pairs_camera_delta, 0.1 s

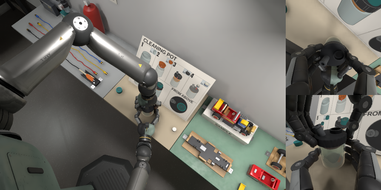R 28 84 1008, 11 -86 49, 99 8 -7, 62, tips 0 -43 145, 23 36 147, 0 36 147, -23 36 147. L 25 58 967, 2 39 92, 100 7 -6, 65, tips 0 42 145, 23 -35 147, 0 -41 147, -23 -33 146. Camera 999, -3 -40 -92

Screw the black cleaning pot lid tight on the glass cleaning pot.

R: position x=-1 y=+1 z=+2 rotation rx=-0.3 ry=-0.1 rz=+0.0 grip=-14 thumb thumb_x=+0 thumb_y=+27 thumb_z=-6 index index_x=+0 index_y=-17 index_z=-3 middle middle_x=+0 middle_y=-17 middle_z=-3 ring ring_x=+0 ring_y=-17 ring_z=-3 | L: position x=-2 y=+0 z=+0 rotation rx=+0.4 ry=+9.9 rz=+22.8 grip=-15 thumb thumb_x=+0 thumb_y=-29 thumb_z=-7 index index_x=+0 index_y=+14 index_z=-2 middle middle_x=+0 middle_y=+21 middle_z=-3 ring ring_x=+0 ring_y=+10 ring_z=-2
